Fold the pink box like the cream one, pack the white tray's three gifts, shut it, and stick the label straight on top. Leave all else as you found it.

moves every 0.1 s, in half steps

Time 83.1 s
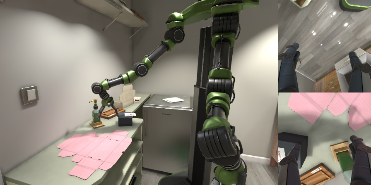C513 R441610525500600500409500459126t500425646i512574647m488574647e501524546 L568610349500600500591500541126t500575645i512426647m488426647e588536418

R503498504t500501500i500499500m500499500 L501498504t500499500i500501500m500501500
R505500483502506510500t500509500i500491500m500491500 Lt500491500i500509500m500509500
R506506452503518526500t500512500i500488500m500488500 Lt500488500i500512500m500512500
R519508436507528541500t500511500i500489500m500489500 L502496502t500489500i500511500m500511500
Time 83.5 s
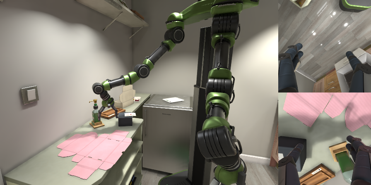C513 R441611520492600502407493464111t500435646i512563647m488563647e504526546 L568610349500600500591500541112t500565646i512436647m488436647e588536418

R536506439511532553500t500502500i500499500m500499500 Lt500497501i500502501m500502501
R553504452514534558500t500500499i500500499m500500499 Lt500499500i500501500m500501500
R573494479513532563500t500505500i500497500m500497500 Lt500495500i500504500m500504500
R590482506513528565500t500518502i500487502m500487502 Lt500482501i500514501m500514501
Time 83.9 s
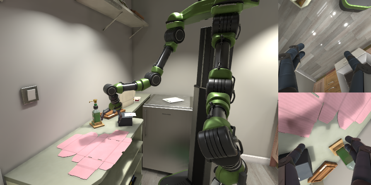C513 R449611513460591515409463480103t500440646i512560647m488560647e525542546 L568610348500600500591500541102t500560646i512441647m488441647e588536418

R608466538509522561500t500502500i500498500m500498500 Lt500472500i500521501m500521501
R621446564501516555500 Lt500500499i500500499m500500499
R627430585492510544500 L501498504t500513498i500491498m500491498
R625416598485506531500
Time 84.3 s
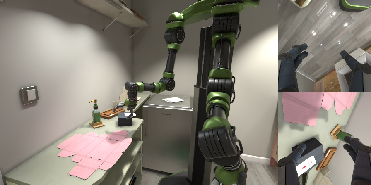C513 R469601523437575520423437489101t500441646i512559647m488559647e554555561 L568610349500600500591500541094t500555646i512445647m488445647e588536418

R613416598483504521500 Li500494499m500494499
R594424587486508513500 Lt500503500
R568444565491510506500
R539466538
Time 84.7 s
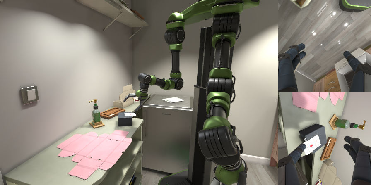C513 R484589536432571516427431497102t500440646i512559647m488559647e575556577 L568610349500600500591500541102t500560646i512441646m488441646e588536418

hold
hold
hold
hold
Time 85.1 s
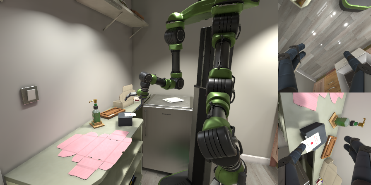C513 R485588537432571517427431498102t500440646i512559647m488559647e577555579 L568610348500600500591500541102t500560646i512441646m488441646e588536418

hold
hold
R501500504 L503496504
R501500504 L503494506
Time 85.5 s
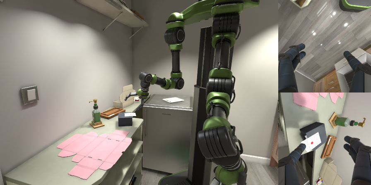C513 R485588537432571517427431498102t500440646i512559647m488559647e577555579 L568610349500600500591500541102t500560646i512441646m488441646e588536418

hold
hold
hold
hold
R509504482500478498500t500505500i500495500m500495500 L487496520504514511500t500494500i500506500m500506500
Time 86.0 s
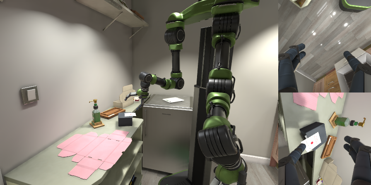C513 R485588537432571517427431498102t500440646i512559647m488559647e577555579 L568609349500600500591500541102t500560646i512441646m488441646e588537419

R515510457499454496500t500512500i500489500m500489500 L472492537508532525500t500488500i500513500m500513500
R521516425499426496500i500489500m500489500 L456490561513552538500t500488500i500513500m500513500
R524520406499406494500t500511500i500489500m500489500 L444486577514566546500t500489500i500513500m500513500
R528524394499394494500t500511500i500488500m500488500 L438486586515576550500t500488500i500512500m500512500
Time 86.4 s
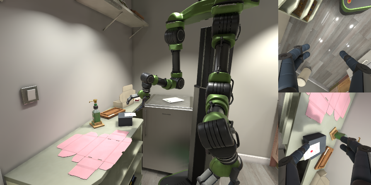C513 R488591526432573492431433472078t500452646i512548647m488548647e578555580 L561608357483598509597515518076t500548646i512455646m488455646e591543427

R527526390501390494500t500512500i500488500m500488500 L432486587513580551500t500488500i500512500m500512500
R527526386501388496500t500512500i500488500m500488500 L430488587511584549500t500488500i500512500m500512500
R524526384501388496500t500512500i500488500m500488500 L430488587506584548500t500488500i500512500m500512500
R526526384504388497500t500512500i500488500m500488500 L430488587502586544500t500488500i500512500m500512500
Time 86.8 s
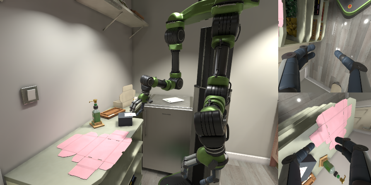C513 R492595505453575454461435435050t500466646i512533647m488533647e574556578 L549606372465589529586543474047t500533646i512469646m488469646e595548437

R526524384504388499500t500512500i500488500m500488500 L430486587500586545500t500487500i500512500m500512500
R526524382504386499500t500503499i500498499m500498499 L430486587495588543500t500496499i500503500m500503500
R524524384504390501500t500512496i500491497m500491497 L430486587493586540500t500487496i500510498m500510498
R520520397504402501500t500503500i500497500m500497500 L439488578490576534500t500496499i500502499m500502499
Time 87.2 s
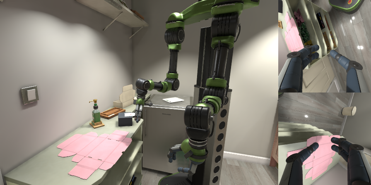C513 R497600484490577437509437423030t500477645i512524646m488524646e564556567 L537604388463580547550559437026t500522645i512479646m488479646e596551445

R518516418502420502500t500510497i500492498m500492498 L448488564489560528500t500489497i500509498m500509498
R511508449502450502500t500499501i500500501m500500501 L469492542493538519500t500503502i500499501m500499501
Rt500503500i500498500m500498500 Lt500497500i500503500m500503500
R505500495500492502500t500510497i500492498m500492498 L497498509499506504500t500505502i500497501m500497501
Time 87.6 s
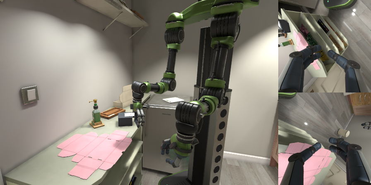C513 R500602473513578439537439430020t500482644i512520646m488520646e557555559 L530603396467578553522561424017t500517644i512483646m488483646e597552449

Rt500500501i500500501m500499500 Li500498501m500498501
Rt500495502i500501501m500501501
hold
hold
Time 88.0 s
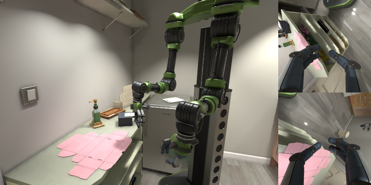C513 R500602473513578439538439430019t500482645i512518646m488518646e557555559 L530603396467578553521561423021t500520645i512481647m488481647e597552449

hold
R498498502 L500498502
hold
R500498502 L500498502
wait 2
B501502497
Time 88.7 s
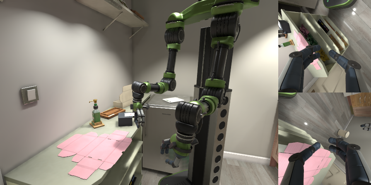C513 R500602472513578439538439430021t500480645i512518646m488518646e556555559 L530603396467578553521561424022t500520645i512481647m488481647e597552449

B505506489
B510512477
B515519465
B520526454
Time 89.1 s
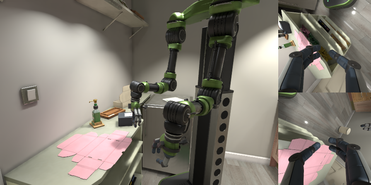C513 R494602475508578438532439428021t500480645i512518646m488518646e557555556 L518602396471578555515561422022t500520645i512481647m488481647e590552444

B525531444
L501502496 B529534435
B532537429
B534539425
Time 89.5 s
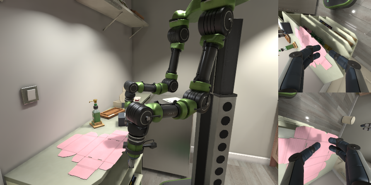C513 R479602478495578438517439422021t500480645i512518646m488518646e557555547 L487603396483578560500561421022t500520645i512481647m488481647e569552431

B535540422
B536540422
B535540424
B533538427
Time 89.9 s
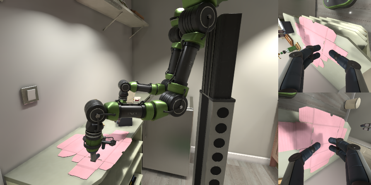C513 R463602488481578440499439421021t500480645i512518646m488518646e555555537 L452603406497578562482561423022t500520645i512481647m488481647e539552421

B530535432
B526531440
B522527449
B518522460
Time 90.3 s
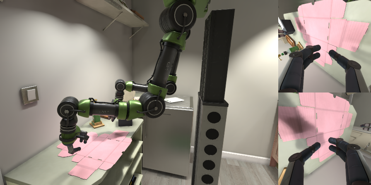C513 R453602497471578445485439422021t500480645i512518646m488518646e552555530 L428603419508578562469561427022t500520645i512481647m488481647e516552419

B513516471
B507509483
hold
hold
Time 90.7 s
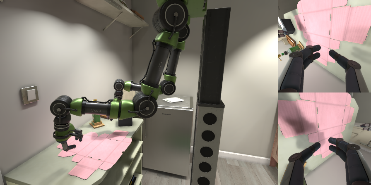C513 R450602500469578446482439423021t500480645i512518646m488518646e551555527 L422603423510578562466561429022t500520645i512481647m488481647e508552419

hold
hold
hold
hold
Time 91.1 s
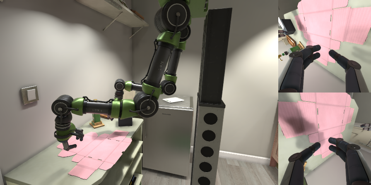C513 R451602500469578446482439423021t500480645i512518646m488518646e551555527 L423603423510578562465561428022t500520645i512481647m488481647e508552419

hold
hold
hold
hold
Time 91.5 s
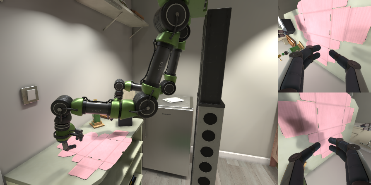C513 R451602500469578446482439423021t500480645i512518646m488518646e550555527 L423603423510578562466561428022t500520645i512481647m488481647e508552419

R502506502e498508500 L502506502e498508500
R500522502e496522501 L500522502e496522501
R500540500e498538500 L500540500e498538500
R502550500e498548500 L502550500e498548500
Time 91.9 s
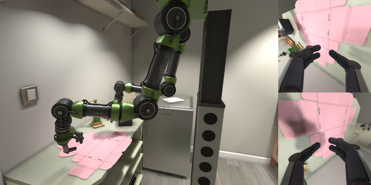C513 R451607500469578446482439423021t500480645i512518646m488518646e550558527 L422607423510578562466561428022t500520645i512481647m488481647e508555419

R502550500e498552500 L502550500e498552500
R502538502e498544500 L502538502e498544500
R502520502
hold
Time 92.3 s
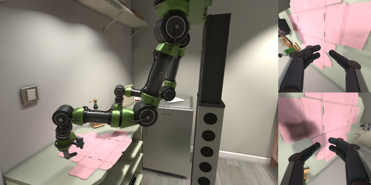C513 R450613500469578446482439423021t500480645i512518646m488518646e550565527 L422613423510578562466561428022t500520645i512481647m488481647e508563419

hold
R483528507 L488526510
R463556511 L473552519
R453572512 L466570524
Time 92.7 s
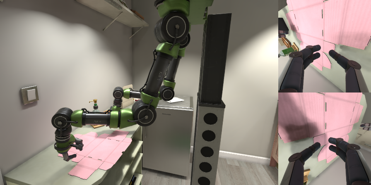C513 R447619501469578446482439423021t500480645i512518646m488518646e548565527 L420619425510578562466561429022t500520645i512481647m488481647e506562419

R459570511 L467566522
R475556506500500500500 L480554516
R490542502 L494540509
R500524500
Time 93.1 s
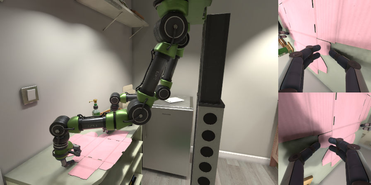C513 R442628502470578445482439423020t500481645i512518646m488518646e542563527 L416628427510578562466561429021t500519645i512481647m488481647e501561419

R504510499 L504510501
L504504501500498500500
Rt500497501 Lt500502501
Rt500496501 Lt500503501
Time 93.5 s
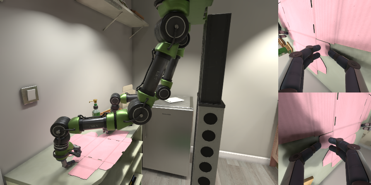C513 R442629502469578446482439423018t500483645i512518646m488518646e542563527 L416629427510578562466561428019t500517644i512481647m488481647e501561419

hold
R502500498t500495502 L503500506t500505502
R501500494t500494502 L505498507
R498498490 L506498511t500506502
R498498488t500494502 L506498513
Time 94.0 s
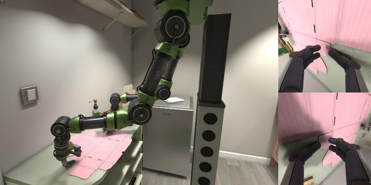C513 R442628501469578446482439423020t500481645i512518646m488518646e541563527 L416628428510578562466561428021t500519645i512481647m488481647e501561419

R498492488498500500500t500494502 L506494513502502500500
R501484492494498501500 L506486509506502499500
R501476494492498501500 L506476509
R501468492 L506468509506500497500
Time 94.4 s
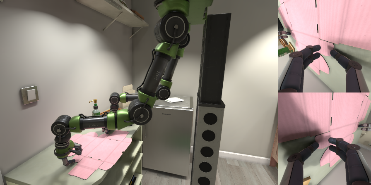C513 R441626500469577444483438424026t500475647i512518646m488518646e541563527 L417626429510577563466562430026t500524647i512481647m488481647e502561419

R498462488496500503500t500502499 L507462515t500499500
R497460480t500504499 L510460521t500497500
R493460473t500506498 L513460528t500495499
R489460463t500509498 L517462538t500492498
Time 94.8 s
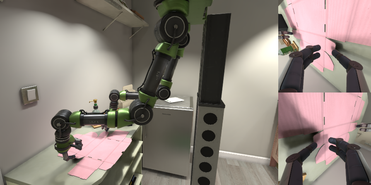C513 R441620498469576444483437424030t500471647i512518646m488518646e541563526 L417620431510577563466563430030t500528647i512481647m488481647e503562420

R485468452t500511498 L521470549t500490498
R484478444t500511498 L522482557t500490498
R483492440t500506499 L525494559t500494499
R484502442 L524502557
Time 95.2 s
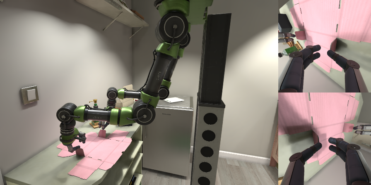C513 R438615490468576443483437424016t500485644i512518646m488518646e537562524 L420615439511577563466563430016t500514644i512481647m488481647e506563422

R486512446t500499501 L523512553t500503501
R487524451t500496502 L521524549t500505502
R491534459502500500500t500495502 L518534544500500500500t500506502
R491542463506500497500t500493502 L517544540496500501500t500508503
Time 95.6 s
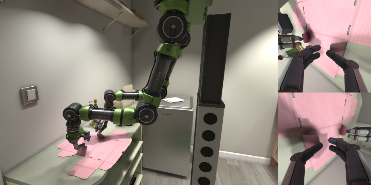C513 R435618481469576443483437424016t500485644i512518646m488518646e533560521 L423618448511576564466563430015t500513644i512481647m488481647e510564424

R491544469510502496500t500493502 L514546532490498504500t500509503
R491540473511502496500 L511542529487498504500t500506502
R498518488t500497501 L506520513
R506484511500500500500t500498501 L499484492500500502500t500503500
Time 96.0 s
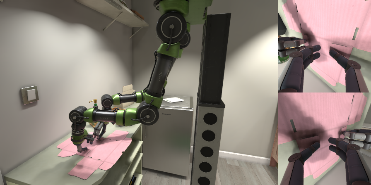C513 R433625477470580448481441421022t500479646i512518646m488518646e529558517 L425625452509580559466558426023t500521646i512481647m488481647e512564426

R514460534494500503500 L492460469506500499500
R519452551t500499500 L485452452
R533458561 L491458435504502499500t500500499
R550468566t500501499 L500466419t500498499
